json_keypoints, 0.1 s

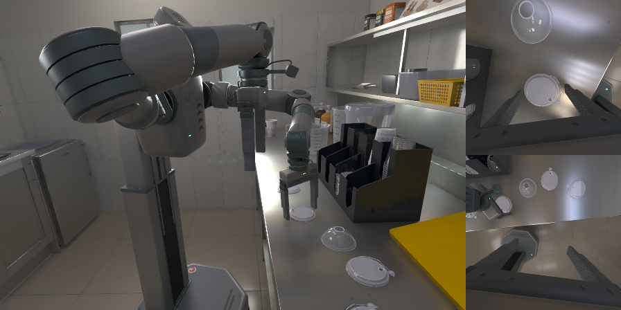R 424 -307 303, 0 0 -100, 0 -100 0, 128. L 529 -58 22, 6 5 -100, -76 -65 -8, 110. Base. Camera 543 -890 494, -28 91 -30, 96 27 -6
{"right": {"points": [423.8, -307.2, 423.2, 423.6, -233.0, 303.3, 423.5, -381.0, 303.0]}, "left": {"points": [522.5, -64.3, 141.7, 480.1, -100.0, 16.9, 578.5, -15.5, 27.2]}, "base": [0.0, 0.0, 0.000]}

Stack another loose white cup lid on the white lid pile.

{"right": {"points": [423.8, -307.2, 423.1, 423.7, -233.2, 303.1, 423.6, -381.2, 303.1]}, "left": {"points": [522.6, -63.9, 136.8, 480.4, -99.6, 12.0, 578.8, -15.1, 22.4]}, "base": [-0.1, 0.0, -0.001]}
